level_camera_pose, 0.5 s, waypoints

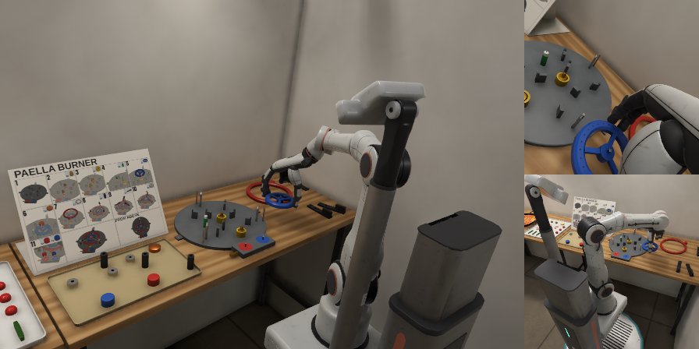R 148 647 1344, 0 100 -1, -83 1 56, 106, tips 22 3 176, 34 131 178, 8 130 178, -15 60 80, -31 59 72. Base. Camera 760, 5 39 92, 99 -12 0
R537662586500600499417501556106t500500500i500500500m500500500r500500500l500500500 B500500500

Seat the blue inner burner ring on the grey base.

R512662580500600500459500591091t501528500i499486501m500489499l501500501
